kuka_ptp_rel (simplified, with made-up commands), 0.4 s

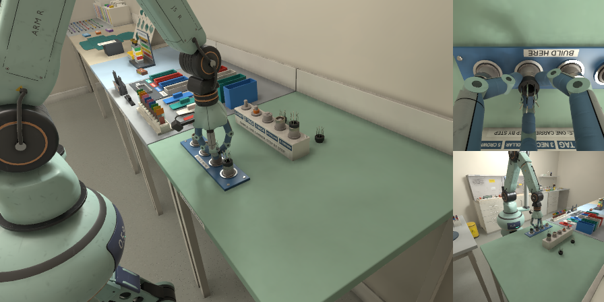R joints -22 20 127 -7 25 -49, 335 144 45, 1 0 -100, 22 97 1, 19, tips 0 -17 144, 16 9 144, -15 9 144. Torso joints 278. Base. Camera 259 -559 497, 13 83 -54, 97 -22 -11

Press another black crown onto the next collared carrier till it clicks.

PTP_REL {A1 -0.11, A2 -2.42, A3 0.26, A4 0.50, A5 2.03, A6 -0.45}
GRIP(26.2)
